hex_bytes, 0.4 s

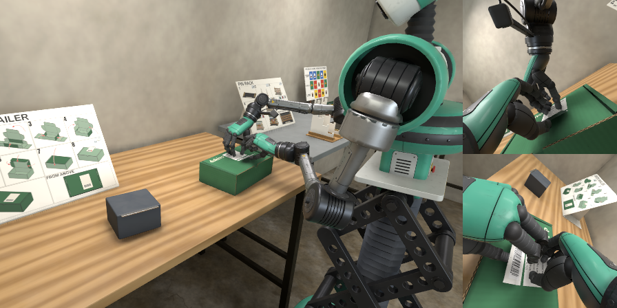R 51 434 1134, -2 100 -1, -82 -3 -58, 26, tips 17 27 125, 21 67 125, 4 67 125, -13 67 122, -28 70 110. L 90 416 1100, -61 67 42, 56 74 -37, 29, tips 16 -22 124, 23 -66 125, 6 -66 125, -10 -40 64, -21 -38 58. Base. Camera 1308, 2 36 93, 100 -6 0

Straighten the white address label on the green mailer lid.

800800800800800800BDC7E18077FD8008008008008008008008008008008008007F7891693800800800BEB7F47C980080080080080080080080180081B7FD7F780D800800800
